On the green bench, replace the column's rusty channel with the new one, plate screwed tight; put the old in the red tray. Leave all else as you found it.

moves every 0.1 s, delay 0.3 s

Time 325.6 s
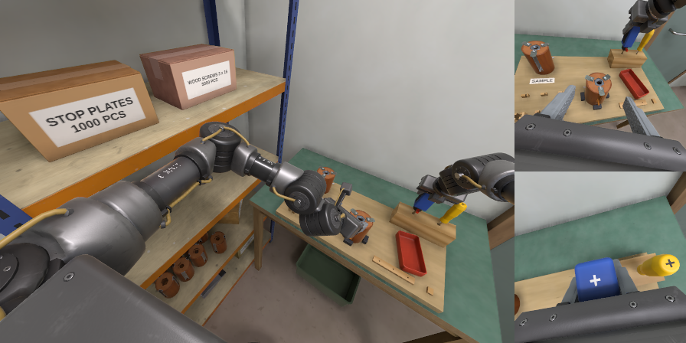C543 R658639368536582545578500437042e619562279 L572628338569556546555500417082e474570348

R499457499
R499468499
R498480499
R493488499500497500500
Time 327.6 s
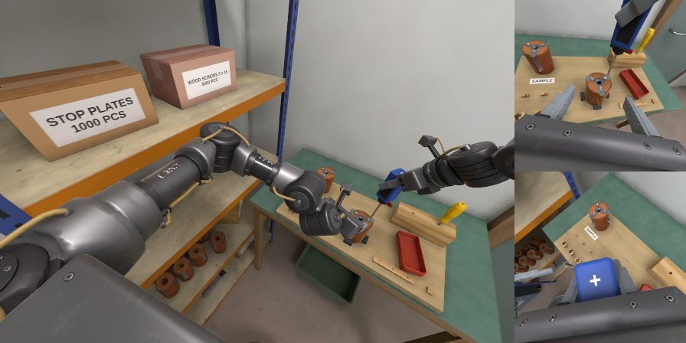C542 R597609353477581553591500540041e635538260 L572628338569556546555500417082e474570348

L532497517e518494494
R500499499 L536497520e522494491
L535497520e522496490
L527499515499500500500e517499492
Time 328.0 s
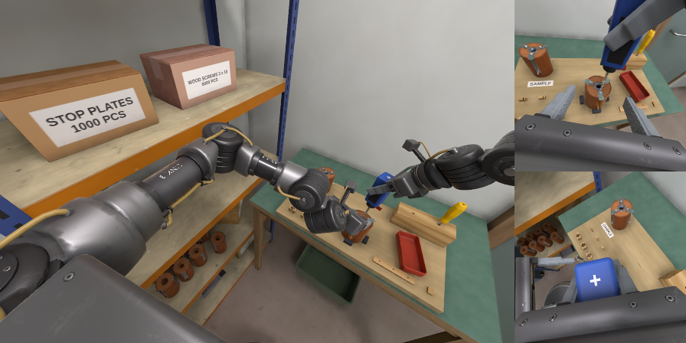C543 R588611351469582549584499555041e634539261 L577627341569556546555500417082e477570347

L517498510499500500472e512498494
L508498504
hold
hold
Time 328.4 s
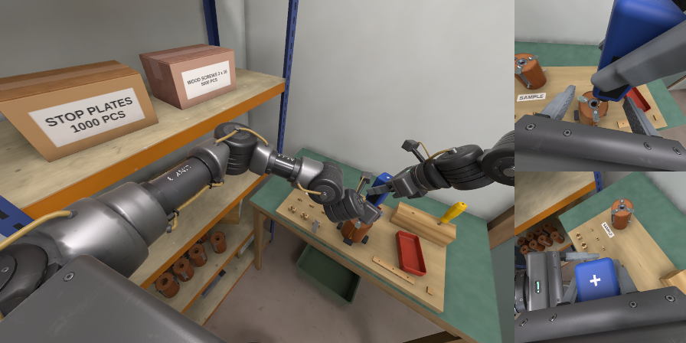C543 R588611351469582549584500555041e634539261 L590627349569556545555500417082e485568343

hold
hold
hold
hold
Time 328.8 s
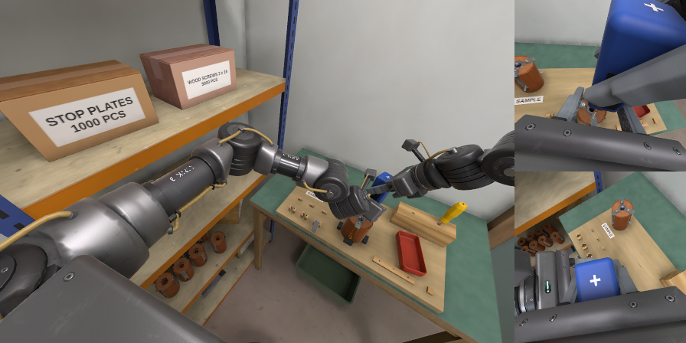C542 R588611351469582549584500555041e634539261 L592626349569556545555500417054e486568343

hold
hold
R499498499 L499500499
hold
hold
hold
L500499499500500500528
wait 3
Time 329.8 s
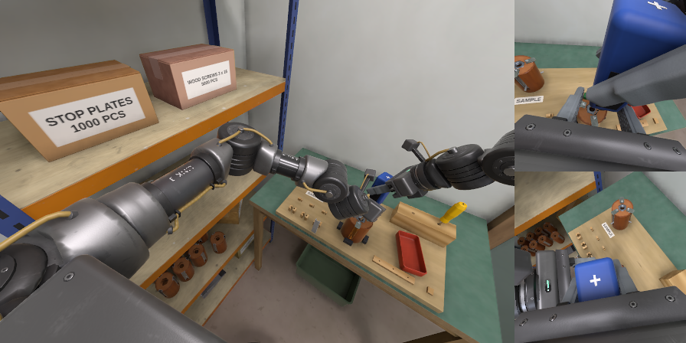C543 R588611351469582549584500555041e634539261 L592626349569556545555500417054e486568343

hold
hold
L497499498
L492498495
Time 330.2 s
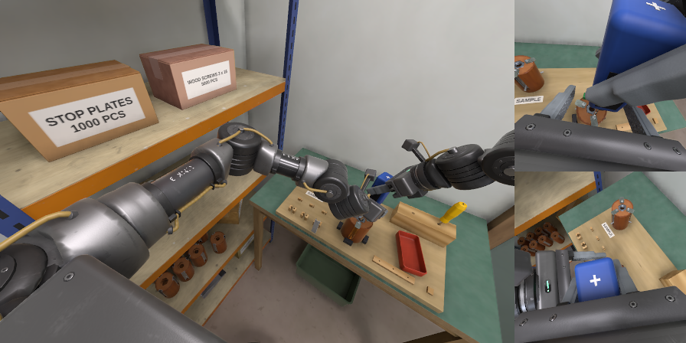C543 R588611351469582549584500555041e634539261 L592626349569556545555500417082e486568343

L484495489
L475492482
L470490477e485496508
L469490476e487496506
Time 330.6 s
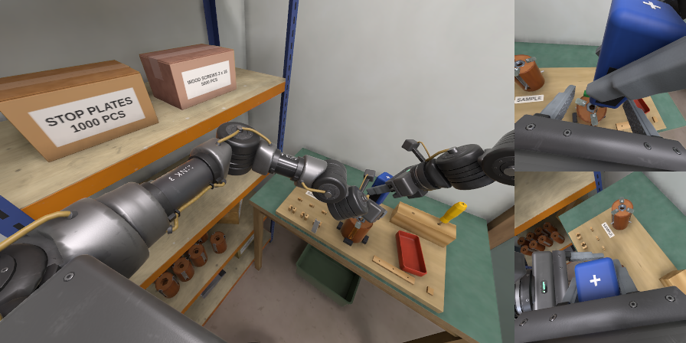C543 R588611351469582549584500555041e634539261 L589626347569556545555500417082e484568343

L474491480e490497505
L482494486e493500504
L490497493500500500500e496500502
L496499497
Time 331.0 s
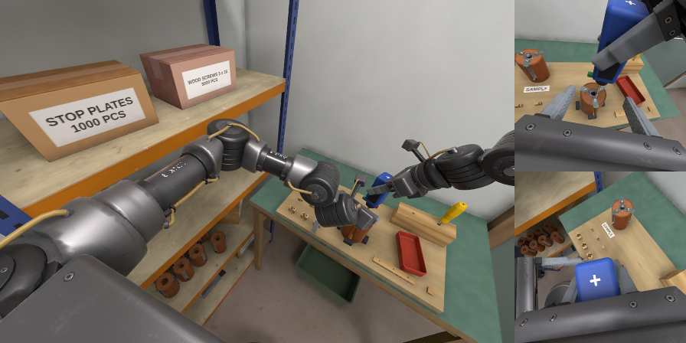C543 R588611351469582549584500555041e634539261 L580623340569556545555500416082e480567346

hold
hold
hold
R499501498
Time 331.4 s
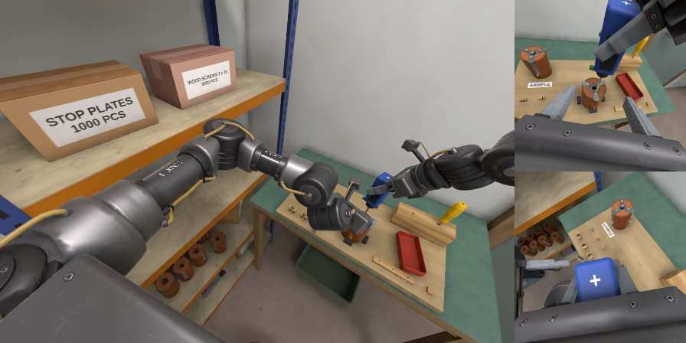C543 R588611351469582549584500555041e634539261 L576622337569556545555499417082e477567347

R499504498500499500500
R499506498
R500507500
R499508501
R499509501
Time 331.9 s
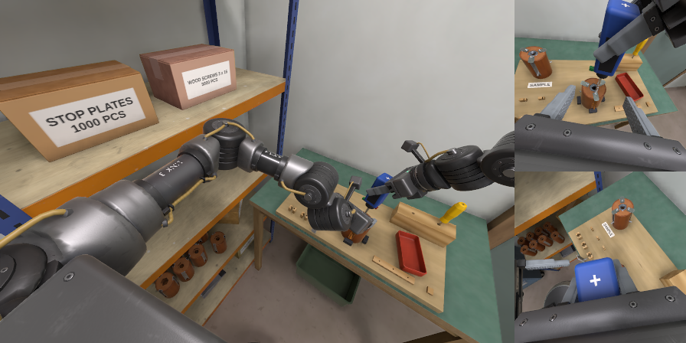C542 R588612351468582548583500555041e634540261 L576621337569556545555499417082e478567347

R498508501
hold
hold
hold
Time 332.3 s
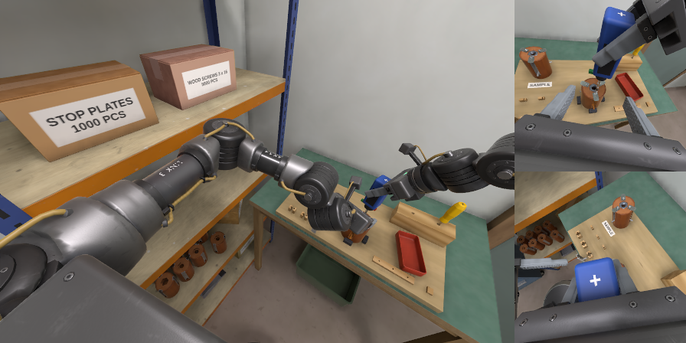C542 R588614351469582548583500555041e634541263 L576621337569556545555500417082e478567347

hold
hold
hold
R500507501
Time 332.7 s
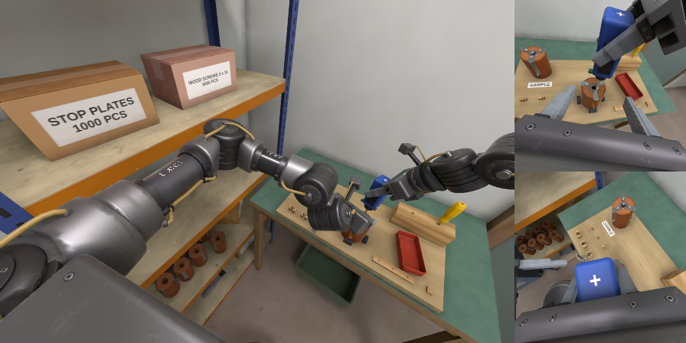C542 R588614351469582548583499555041e634541263 L576621338569556545555500417082e478567347

R500506501
hold
hold
R500506501 L500500501
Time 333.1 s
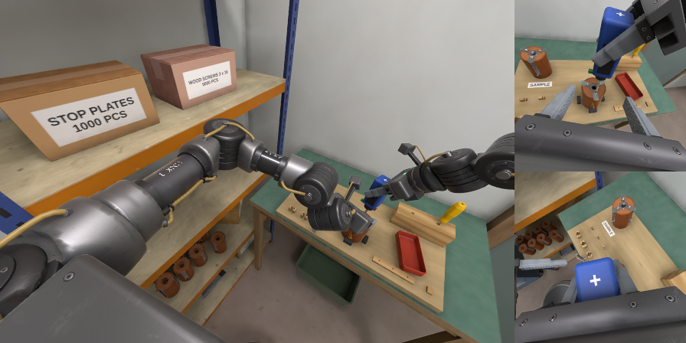C542 R588614351469582548583499555042e634541263 L576621338569556545555500417082e478567347

R499506501
R500506501
R500506501
R500506501
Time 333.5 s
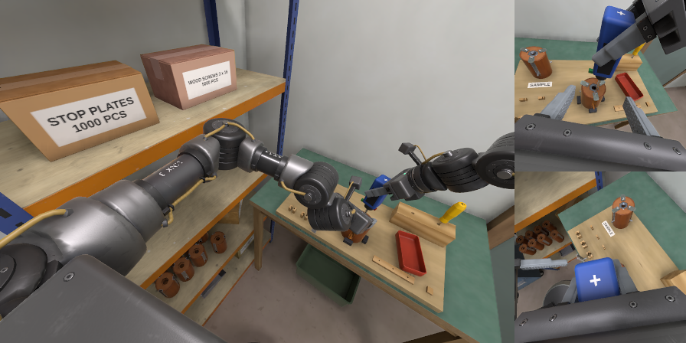C542 R588613351469582548583499555041e634541263 L576621338569556545555500417082e478567347

hold
R499506501
hold
R499506502
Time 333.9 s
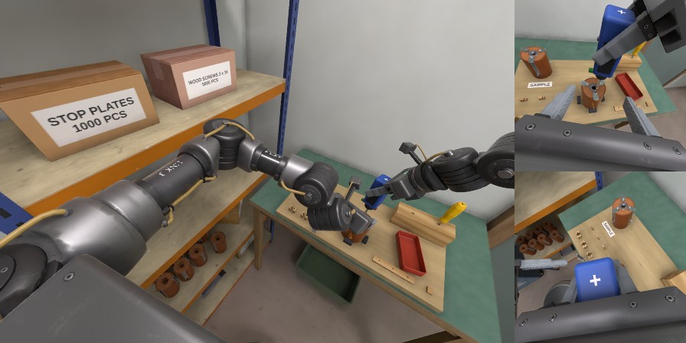C542 R588613351469582548583499555041e634541263 L576621337569556545555500417082e478567347

hold
R500506501
R500506501
hold
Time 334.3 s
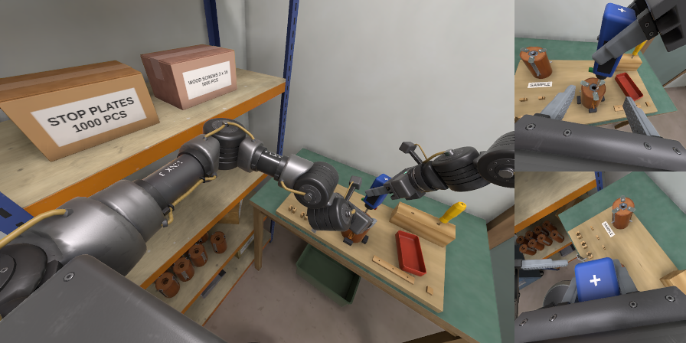C542 R588613351469582548583499555041e634540263 L576621338569556545555500417082e478567347

hold
R499506501
Re499500501
hold
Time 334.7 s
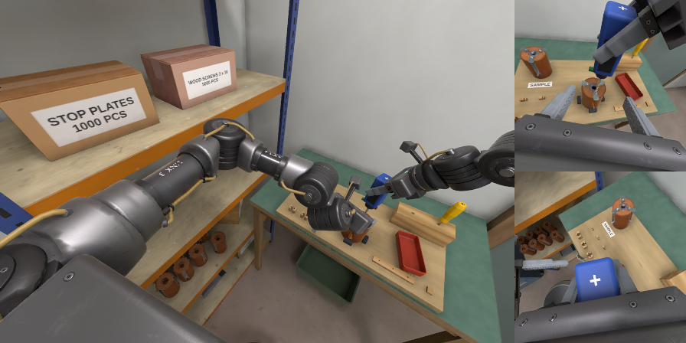C542 R588612351469582548583499555041e634540263 L576621337569556545555500417082e478567347

hold
hold
hold
R501503500
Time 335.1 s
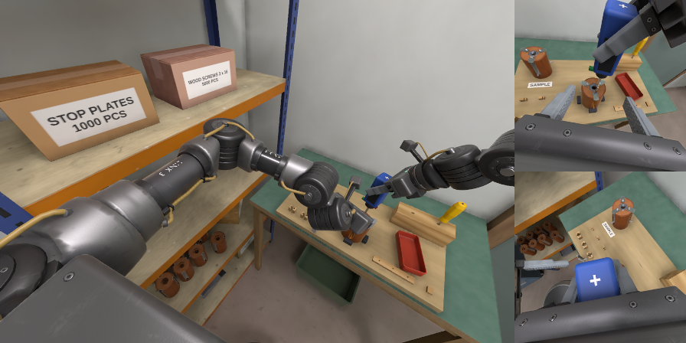C542 R588611351469582548583499555041e634538263 L576621338569556545555500417082e478567347

R501498499 L502501502
R501492499 L506502504
R500486499 L512502507
R500487499 L520502511
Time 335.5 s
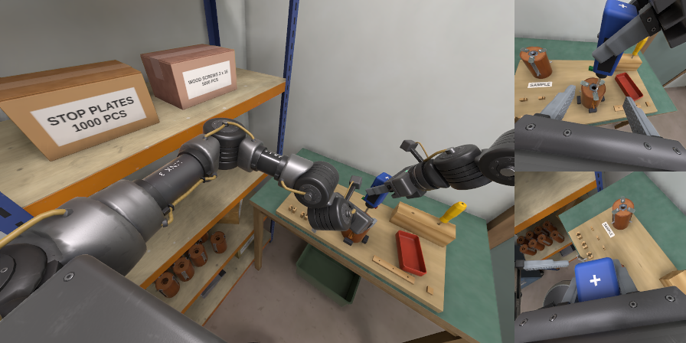C542 R588611351469582548583499555041e634538263 L576621337569556545555500417082e478567347

L527503515e514498494
R500498499 L531504517e518496492
L531504517
L525503514
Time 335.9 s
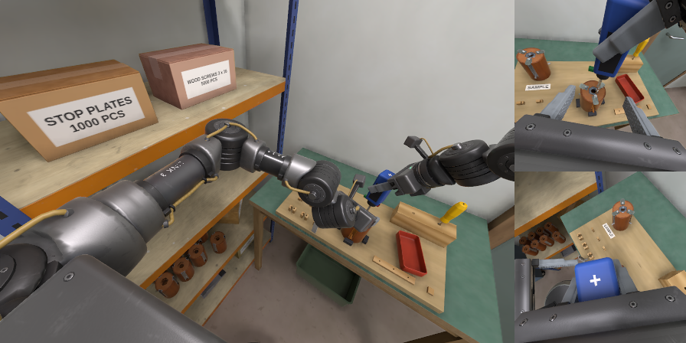C543 R588608350468582548583500556041e634537261 L580622340569556545555500417082e479567346

L515502509501500500472
L506501504
R498498499
hold
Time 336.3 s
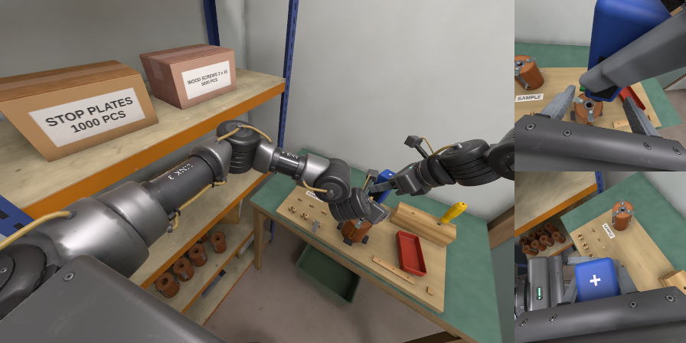C543 R588608350468582548583500555041e634537261 L591623346569556545555500417082e486566342

hold
hold
L500500500500500500528
hold
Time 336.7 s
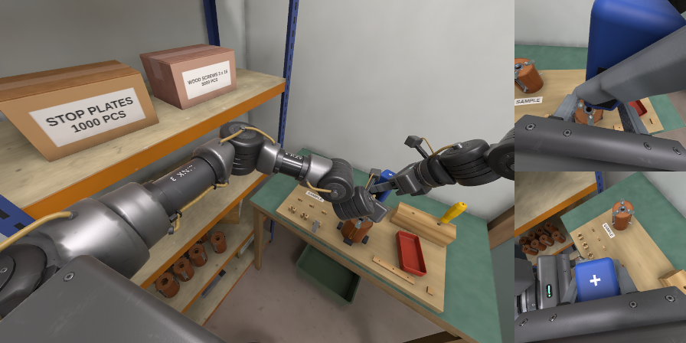C542 R588608350468582548583500555041e634537261 L593624347569556546555500417054e487567342

hold
hold
hold
hold
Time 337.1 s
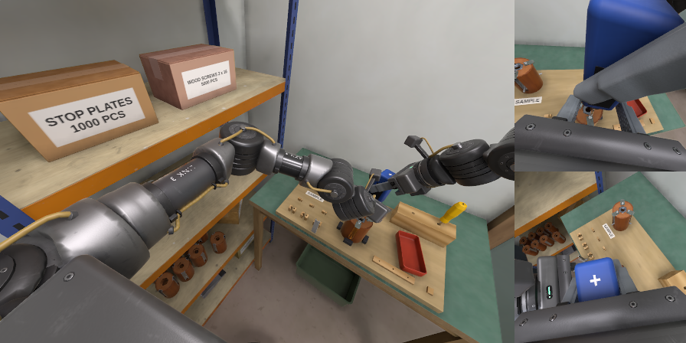C543 R588608351468582548583500555041e634537261 L593624347569556546555500417054e487567342

hold
hold
hold
hold
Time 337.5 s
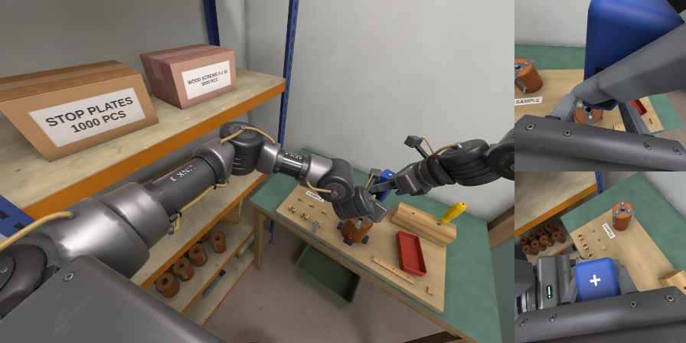C543 R588608351468582548583500555041e634537261 L593624347569556546555500417072e487567342

L499499499
L495500496
R501499500500501500500 L488500492
R509499502500505500500 L477500485
R519499505500511500500 L470502480498499501460e486503507
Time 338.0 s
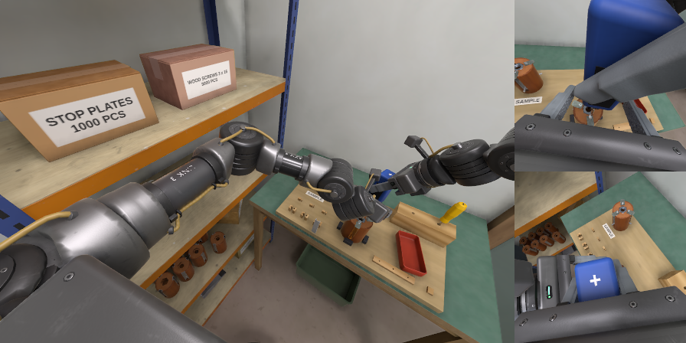C543 R588608351468582548583500555041e634537261 L593624347569556546555500417082e487567342

R539499511500520500500 L472512479494495505460e498508500
R555500515500529500500 L483524483489490510460e518513487
R569505518500535500500 L496537489484483517460e540517474
R573510518500537500500 L505543494482479520473e553515462
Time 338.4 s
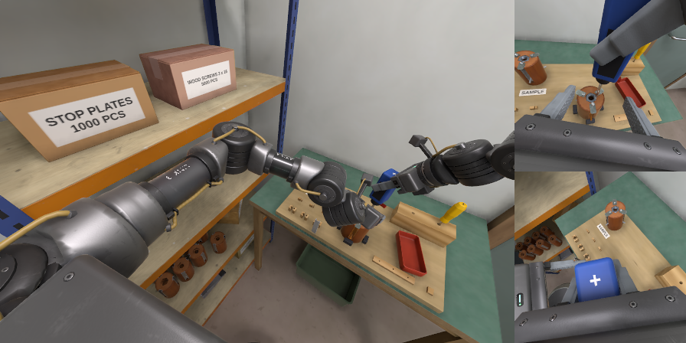C543 R593608352473582551588500548041e635537260 L584624341568557545556499417080e483568344

R575514519500538500500 L507538496485480518500e549509463
R573514519500538500500 L504526497490485513500
R570515518500537499500 L500512499495492507500
R565514516500536499500
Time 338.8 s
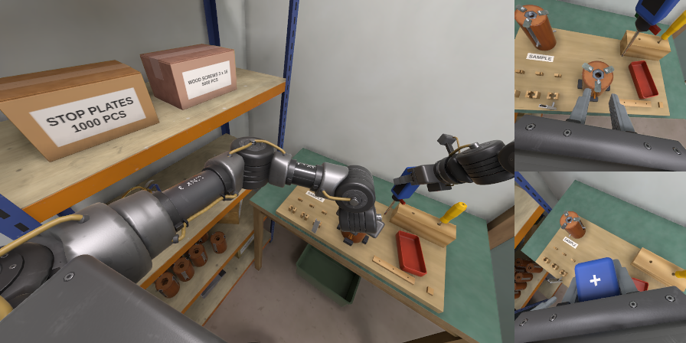C542 R618611359497582557600500505041e635539260 L582638338545578544572498431032e494573337

R558512513500532499500
R550510511501527499500
R537507508501520499500 L500500499
R524505504500513499500
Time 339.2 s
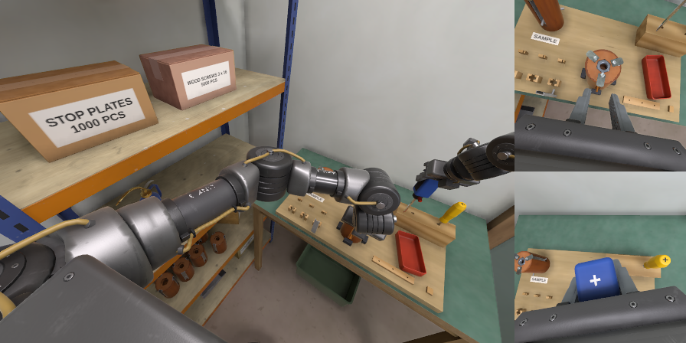C542 R645617366523582552591500459041e630545268 L583643338533584543579500439032e503574329

hold
R502498500500502500500
hold
hold
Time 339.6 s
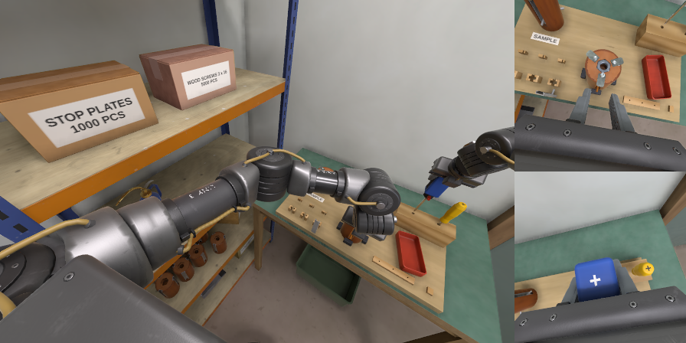C543 R658620368536582545578500438041e622551277 L583643337533584543579500439032e503574328

hold
R500503500 L502504502
R499507499 L504509505
R499512499 L506515508
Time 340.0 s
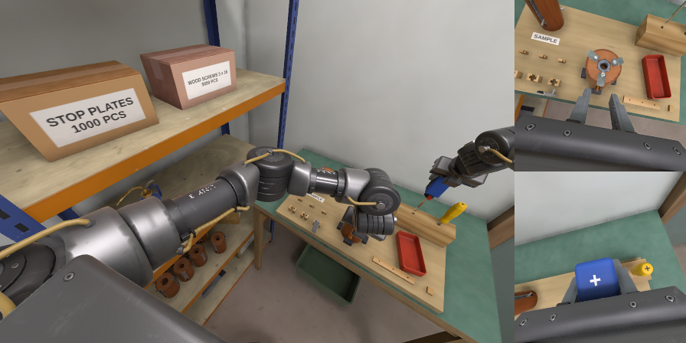C542 R658620368536582545578500437041e621551278 L583643337533584543579500439032e503574329

R499515499 L507519510
R500521499e498510502 L507520510
R500525499 L507517509
R499529499 L505513507
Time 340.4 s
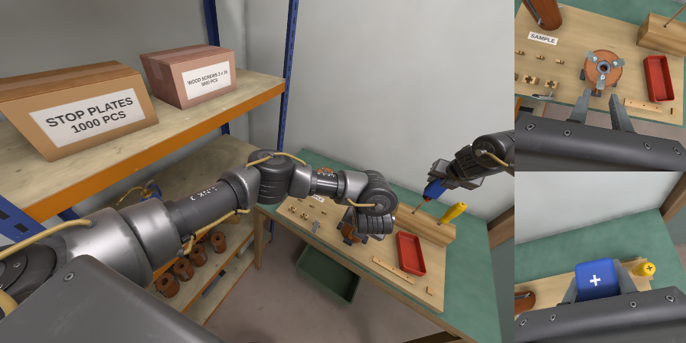C542 R658624368536582545578500438041e621553278 L585647340533584543579500439032e504576328

R499528499 L504510505500500500468
R498522500 L502505503
R499515500500500500533
hold
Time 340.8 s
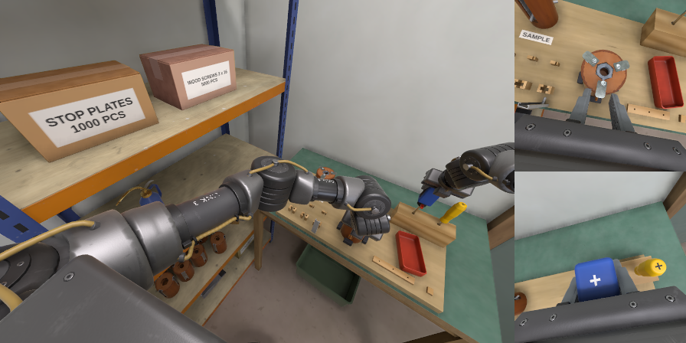C543 R658634368536582545578500438041e620558279 L587653343533584543579500439032e505579325

R499501499
hold
hold
hold
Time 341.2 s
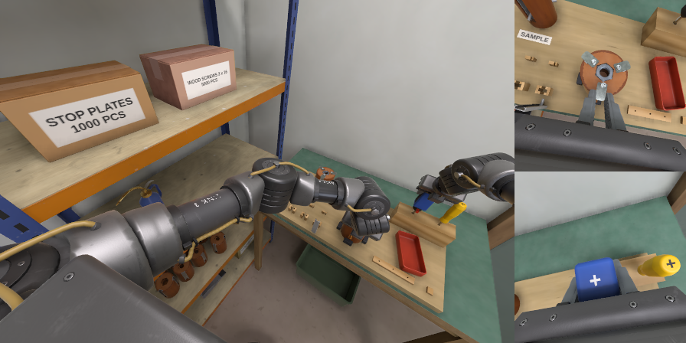C542 R658639368536582545578500438049e618563280 L588654344533584543579500439015e506580325

hold
L499496500
R499499499 L499492500
R497494497 L499489500
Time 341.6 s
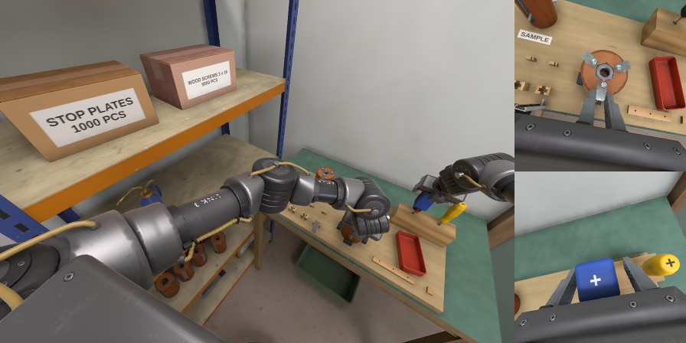C542 R658639368536582545578500438074e619563280 L588654344533584543579500439015e506580325

R494487493 L500488500
R490476487 L500488499
R484469481500500500460 L500490499500501500500
R477473475501500500460e526473473 L500492501501505499500
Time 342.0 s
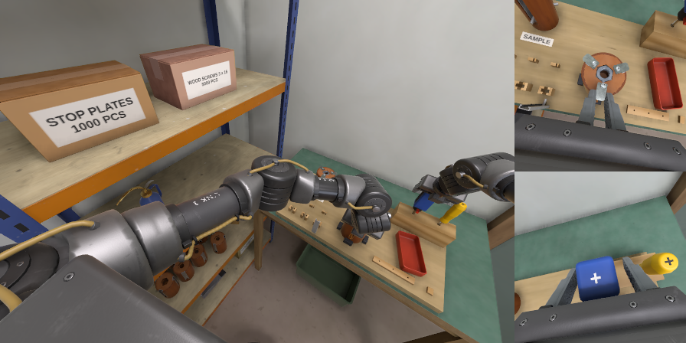C543 R658638367536582545578500438074e619563279 L588651344533584543579500439015e505579325

R469486469503500501460e527481470 L501494504502510498500e488494513
R462506464504500503460e527495468 L501494507503520496500e476493523
R456519462505499504466e524507469 L502493510504528495500e465491530
R453528459506499504500e520515472 L501492511504534493500e458493533
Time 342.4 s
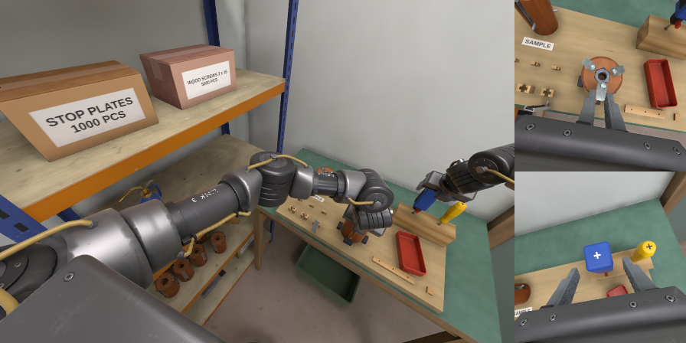C542 R651628360536581546578501437066e628553271 L588648344535584542577500436015e504576327

R451529459506499504500e517518476 L502492512504537492500e457494530
R452529458506500504500e513520480 L501496510503538491500e461498524
R452529459506500504500e508522485 L501501510503539490500e468504517
R454528463506500504500e504523491 L500507509501538490500e479508509
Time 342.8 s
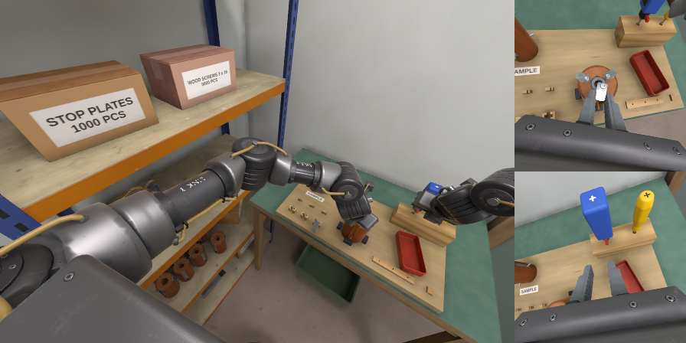C542 R635635345533579552578508438025e637554260 L589645348554579530549500413015e494574336

R456526471505499503500e499523498 L500512509500538490500
R458525481504499502500e494526506 L499514508499535491500
R461523491502499502500e488533509 L498513507499531492500
R463521502e485539512 L498509505499522494500
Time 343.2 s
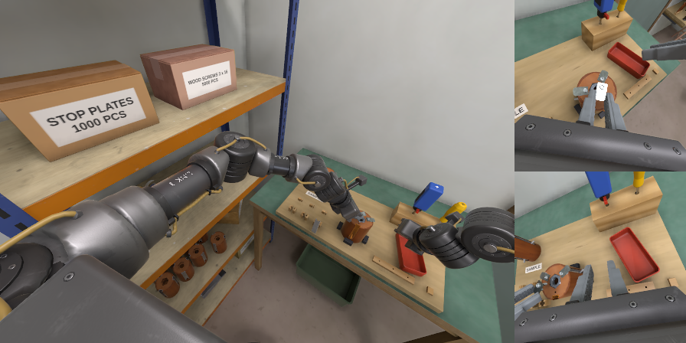C542 R617645331529576558578517439025e641562254 L589646351571571501502499400015e482574344

R465519508e481541513 L499505503499515496500
R465519511e477543514 L499504500
R465518512e475543512 L500504499
R466518512e474542510 L500506499500500500500
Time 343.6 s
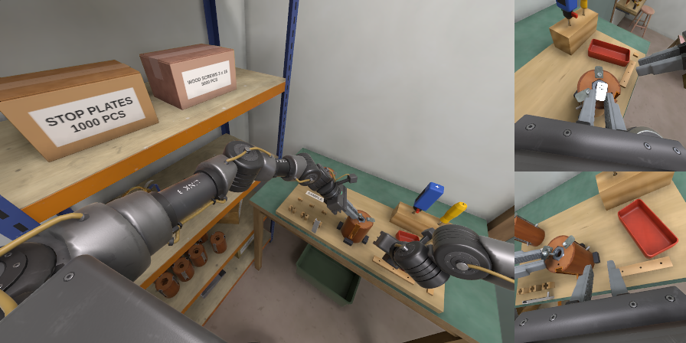C543 R602654328527575561578520441025e638574256 L589651354572564473465500406015e486579340

R468517512e475539507 L501507499
R475513509e479530504 L502508499
R484509506e486520501 L502510499
R493505503 L502511498
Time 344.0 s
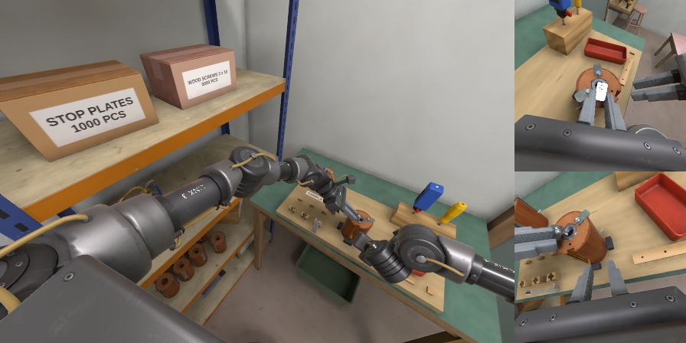C542 R590661333527575560578520441025e629590261 L589652354572563470461500408015e490581337

R498503502
hold
L502511499
hold
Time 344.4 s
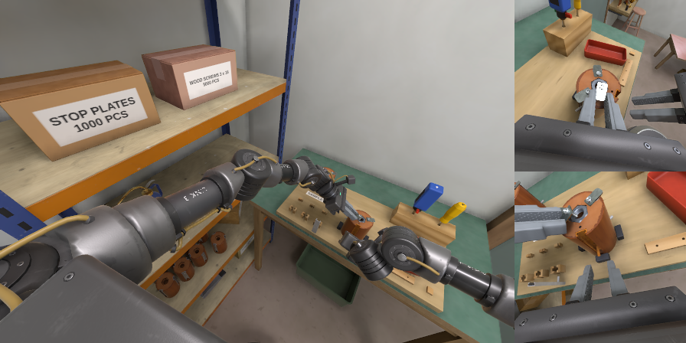C542 R584664335527575561578520441025e623599263 L590652354573562470461501408015e492583337

hold
hold
hold
hold
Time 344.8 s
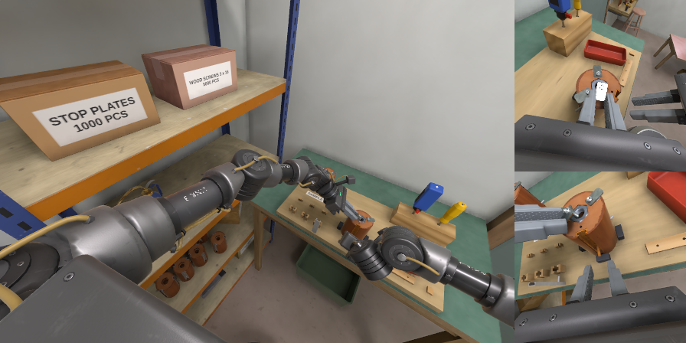C542 R584664335527575561578520441025e623599263 L590652354573561470461501408015e492583337

R503502503
R505503504
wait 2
R502502501500500500500
hold
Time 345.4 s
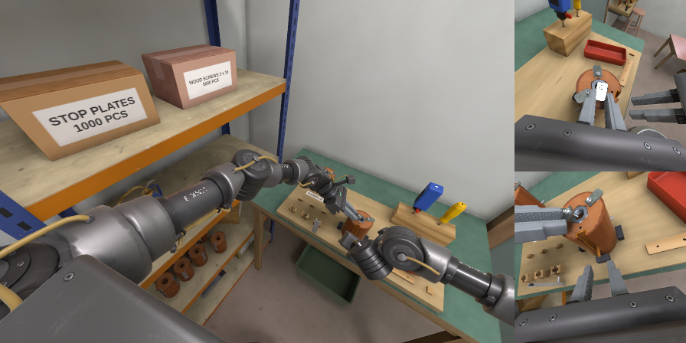C542 R584664336527575561578520441025e624599263 L590652354573561470461501408015e492583337

hold
R503506506e499504498
R504511510e499507496
R506517513
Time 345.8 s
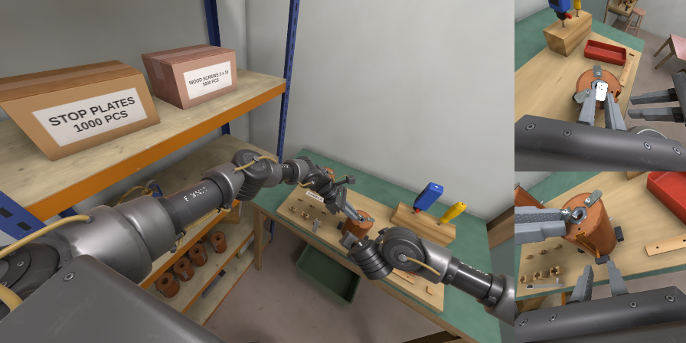C542 R585665336527575561578520441025e624598263 L590652354573561470461501408015e492583337

R506518515500500501500
R506517514
R505513512
R504508507
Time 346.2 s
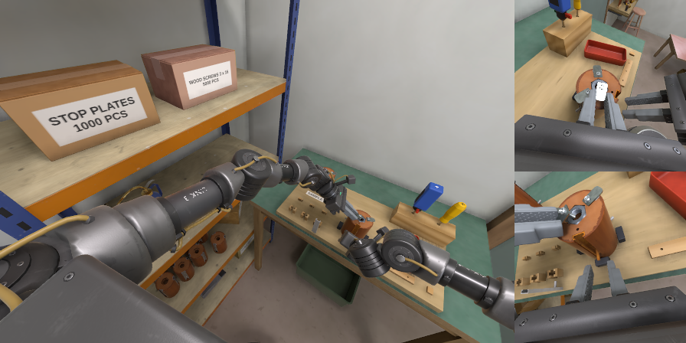C542 R586668338527575561578520440025e623600262 L590652354573561470461501408015e492583337

hold
hold
R502501501500500500475
hold
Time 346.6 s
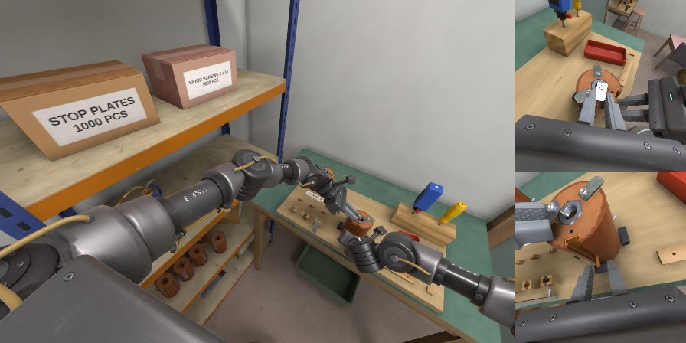C542 R587673342527575561578520440025e622600263 L590652354573561470461501408015e492583337

hold
R501502502
hold
hold
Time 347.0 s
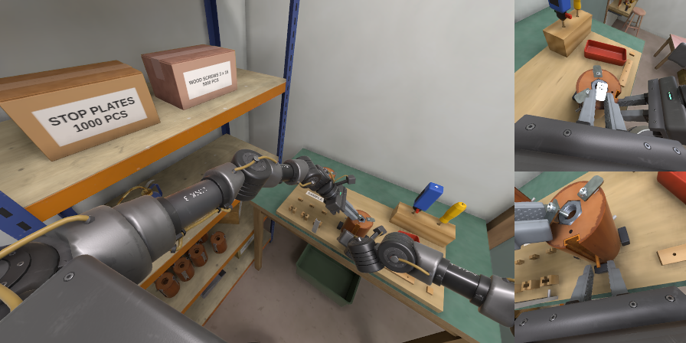C542 R587673342527575561578520441020e622600263 L590652354573561470461501408015e492583337

hold
L501512498
R502501501 L502514498
R502498501 L502516498
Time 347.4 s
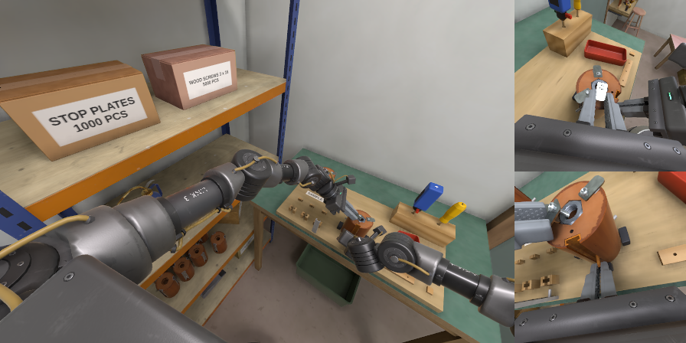C542 R587673343527574561578520441004e622600263 L590652354573561470461501408015e492583337

R502493501 L503517498
R502488501
R501482501
R501480501
R501475499
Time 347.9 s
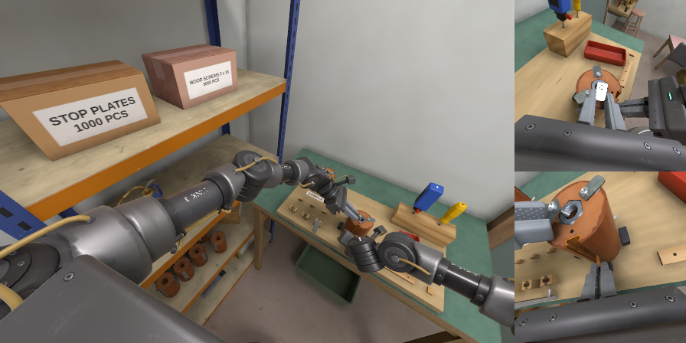C542 R588672342527575560578520441004e623600263 L591652354573561469461501408015e493583336

R500475499e501503496
R500477499e500506495
R501481499e499507496 L501518497
R501483498e499506497
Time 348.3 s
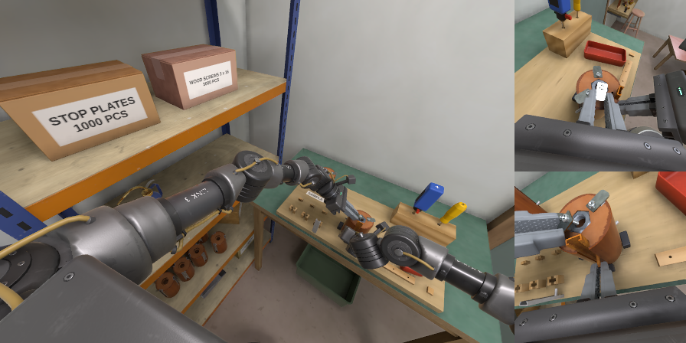C542 R587667342527576560578520440004e623600263 L591652354573561469461500408015e493583336

R501487498e499505498
hold
hold
hold
